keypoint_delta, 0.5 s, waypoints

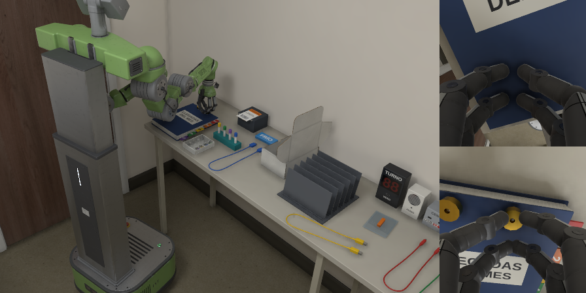R -46 1142 2079, -5 100 -7, 80 0 -60, 10, tips 19 -11 143, 18 15 145, -18 4 145, -18 -5 145. L -252 1149 2017, 12 99 5, 38 0 -92, 8, tips 18 12 147, 18 -12 147, -18 -11 146, -18 12 146. Base. Camera 1198, 1 55 83, 100 -2 0

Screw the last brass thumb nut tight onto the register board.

R499505500478499510516499483t499486504i500511501m500520501r500481501 L498516499504499496500499504t500500500i500500500m500493503r500507503 B500500500
